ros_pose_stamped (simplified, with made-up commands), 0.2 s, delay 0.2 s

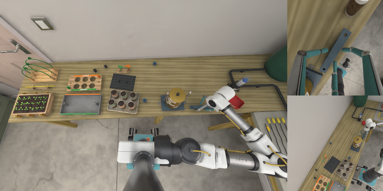R 335 -465 34, 0 0 -100, -100 -5 0, 55, tips 0 -34 199, 29 17 199, -29 17 200. Base. Camera 71 -10 960, 36 1 -93, 2 -100 -1
pose: {position: {x: 0.3347, y: -0.4646, z: 0.0343}, orientation: {x: -0.724, y: 0.690, z: 0.000, w: 0.001}}
gripper: {position: 0.0545}
thumb: {thumb_x: 0.0000, thumb_y: -0.0338, thumb_z: 0.1993}
index: {index_x: 0.0294, index_y: 0.0168, index_z: 0.1993}
middle: {middle_x: -0.0289, middle_y: 0.0165, middle_z: 0.1995}
base: {forward: 0.0000, left: 0.0000, turn_left: 0.000}

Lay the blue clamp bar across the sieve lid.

pose: {position: {x: 0.3355, y: -0.4647, z: 0.0325}, orientation: {x: -0.724, y: 0.689, z: -0.001, w: 0.002}}
gripper: {position: 0.0420}
thumb: {thumb_x: 0.0000, thumb_y: -0.0258, thumb_z: 0.1992}
index: {index_x: 0.0224, index_y: 0.0133, index_z: 0.1993}
middle: {middle_x: -0.0214, middle_y: 0.0125, middle_z: 0.1995}
base: {forward: 0.0000, left: 0.0001, turn_left: 0.000}
